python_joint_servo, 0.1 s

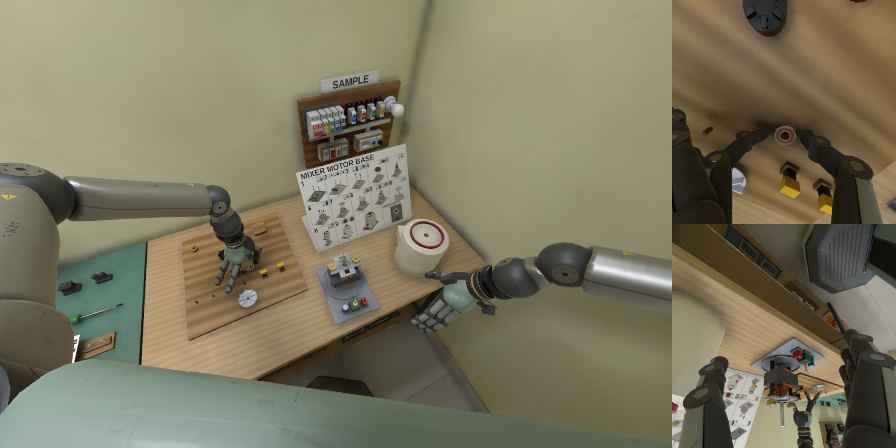R joints 92 70 -124 125 -37 -4 -29, 400 -206 948, 11 46 -88, -97 25 1, 126, tips 0 -76 145, 23 74 147, 0 74 147, -23 74 146. L joints 86 50 -124 92 -54 -4 -78, 488 352 850, -2 2 -100, 86 -50 -2, 35, tips 0 27 145, 23 -103 129, 0 -25 147, -23 -99 132. Torso joints 851. Base. Head 7 51. Camera 130 9 1572, 62 7 -78, 11 -99 0
right.servo_j([1.611, 1.215, -2.168, 2.189, -0.644, -0.074, -0.506])
right.gripper.move(0.126)
right.move_thumb(0.000, -0.076, 0.145)
right.move_index(0.023, 0.074, 0.147)
right.move_middle(0.000, 0.074, 0.147)
right.move_ring(-0.023, 0.074, 0.146)
left.servo_j([1.504, 0.868, -2.165, 1.603, -0.949, -0.064, -1.369])
left.gripper.move(0.035)
left.move_thumb(0.000, 0.027, 0.145)
left.move_index(0.023, -0.103, 0.129)
left.move_middle(0.000, -0.025, 0.147)
left.move_ring(-0.023, -0.099, 0.132)
torso.move(0.851)
base.move(0.000, 0.000, 0.000)
head.move(0.115, 0.890)

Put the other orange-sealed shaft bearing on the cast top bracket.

right.move_middle(0.000, 0.074, 0.146)
left.servo_j([1.498, 0.864, -2.165, 1.597, -0.944, -0.065, -1.371])
left.move_middle(0.000, -0.026, 0.147)
left.move_ring(-0.023, -0.102, 0.129)
